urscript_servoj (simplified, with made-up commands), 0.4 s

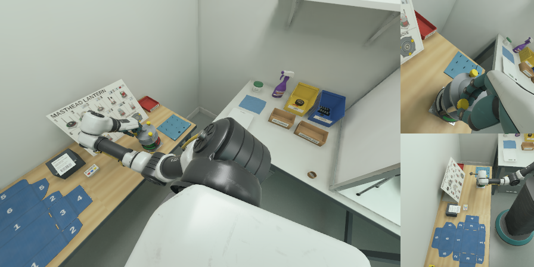R joints 34 0 69 -38 -109 95, 501 -338 971, 0 -1 -100, -26 -97 0, 13, tips 17 32 124, 23 62 126, 6 58 124, -10 43 56, -22 42 51. Torso joints 460. Base. Head -69 54. Camera 18 -71 1553, 22 -55 -81, -93 -37 0
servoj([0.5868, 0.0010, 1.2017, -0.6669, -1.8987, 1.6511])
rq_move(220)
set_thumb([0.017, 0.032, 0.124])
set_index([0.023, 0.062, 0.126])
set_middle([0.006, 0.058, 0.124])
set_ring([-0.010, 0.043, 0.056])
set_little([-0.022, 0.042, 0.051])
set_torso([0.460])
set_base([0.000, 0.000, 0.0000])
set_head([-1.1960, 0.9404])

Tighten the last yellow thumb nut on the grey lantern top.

servoj([0.5758, 0.0012, 1.2215, -0.6686, -1.8712, 1.5983])
rq_move(254)
set_thumb([0.018, 0.034, 0.124])
set_index([0.023, 0.062, 0.125])
set_little([-0.021, 0.041, 0.051])
set_base([0.000, 0.000, -0.0003])
set_head([-1.1948, 0.9396])
